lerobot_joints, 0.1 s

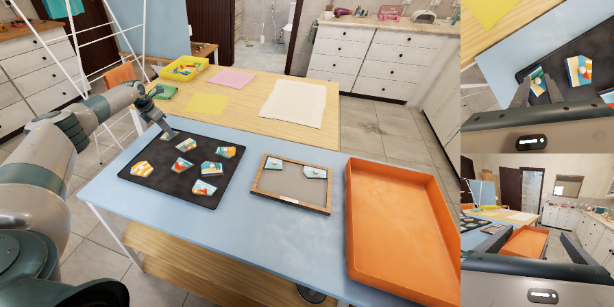R joints -44 24 66 141 112 -48 138, 339 -449 272, 93 36 -7, 36 -93 -3, 128. L joints 65 56 -66 46 -89 63 -34, 729 649 30, 37 -12 -92, -31 -95 0, 38. Torso joints 706. Base. Head 26 43. Camera 127 37 637, 66 32 -68, 44 -90 0
{"right_j1.pos": -44.3, "right_j2.pos": 23.7, "right_j3.pos": 66.1, "right_j4.pos": 140.7, "right_j5.pos": 112.0, "right_j6.pos": -48.1, "right_j7.pos": 138.4, "right_grip.pos": 100, "left_j1.pos": 64.8, "left_j2.pos": 56.3, "left_j3.pos": -65.9, "left_j4.pos": 46.3, "left_j5.pos": -89.0, "left_j6.pos": 63.0, "left_j7.pos": -33.8, "left_grip.pos": 29, "t1.pos": 705.5, "forward.pos": 0.0, "left.pos": 0.0, "turn_left.pos": 0.0, "pan.pos": 25.9, "tilt.pos": 42.6}

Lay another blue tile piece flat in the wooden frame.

{"right_j1.pos": -44.3, "right_j2.pos": 23.7, "right_j3.pos": 66.1, "right_j4.pos": 140.7, "right_j5.pos": 112.0, "right_j6.pos": -48.1, "right_j7.pos": 138.4, "right_grip.pos": 100, "left_j1.pos": 64.8, "left_j2.pos": 56.2, "left_j3.pos": -65.9, "left_j4.pos": 46.1, "left_j5.pos": -88.9, "left_j6.pos": 63.1, "left_j7.pos": -34.0, "left_grip.pos": 0, "t1.pos": 705.5, "forward.pos": 0.0, "left.pos": 0.0, "turn_left.pos": 0.0, "pan.pos": 25.8, "tilt.pos": 42.6}
